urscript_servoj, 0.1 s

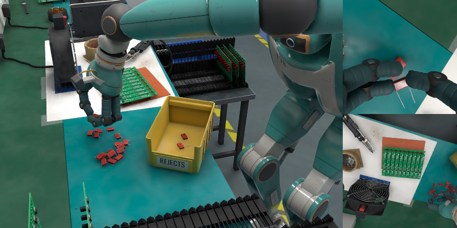R joints 19 134 37 103 -44 98 130, 393 -288 338, 0 0 -100, 0 100 0, 126, tips 0 -75 146, 12 74 147, -12 74 147. L joints 128 17 -99 57 -82 58 -10, 625 -141 46, 29 -18 -94, 17 -96 23, 7, tips 0 15 130, 12 -6 130, -12 -13 130. Torso joints 356. Camera 864 514 539, -46 -67 -58, -82 57 0
servoj([0.3381, 2.3455, 0.6448, 1.7991, -0.7678, 1.7057, 2.2754]) # right
rq_move(0) # right
set_thumb([0.000, -0.075, 0.146]) # right
set_index([0.012, 0.074, 0.147]) # right
set_middle([-0.012, 0.074, 0.147]) # right
servoj([2.2272, 0.2946, -1.7305, 0.9947, -1.4326, 1.0052, -0.1739]) # left
rq_move(242) # left
set_thumb([0.000, 0.015, 0.130]) # left
set_index([0.012, -0.006, 0.130]) # left
set_middle([-0.012, -0.013, 0.130]) # left
set_torso([0.356])

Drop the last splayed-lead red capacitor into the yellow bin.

servoj([2.2380, 0.3002, -1.7236, 0.9964, -1.4254, 1.0180, -0.1789]) # left
rq_move(249) # left
set_thumb([0.000, 0.012, 0.128]) # left
set_index([0.012, -0.005, 0.129]) # left
set_middle([-0.012, -0.010, 0.129]) # left
